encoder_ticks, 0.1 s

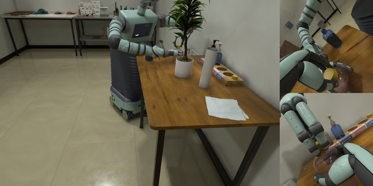R joints 86 55 -75 101 7 8 146, 567 49 802, -34 92 -21, 94 35 1, 36, tips 15 17 103, 18 67 104, 4 65 105. L joints 105 46 -59 78 149 -99 -28, 577 31 856, 1 0 -100, 41 91 0, 26, tips 14 -19 105, 21 -57 106, 6 -59 105. Torso joints 70. Base. Camera 1462 -926 1180, -71 50 -49, 57 82 2
3021,2669,1198,3201,2130,2136,3706,36,15,17,103,18,67,104,4,65,105,3240,2574,1375,2941,3742,922,1734,26,14,-19,105,21,-57,106,6,-59,105,70,0,0,2048

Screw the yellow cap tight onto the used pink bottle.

3018,2666,1195,3197,2130,2137,3706,22,17,60,83,16,39,98,3,50,100,3231,2648,1359,3073,3577,1114,1939,36,13,-14,105,21,-64,106,6,-64,105,70,0,0,2048
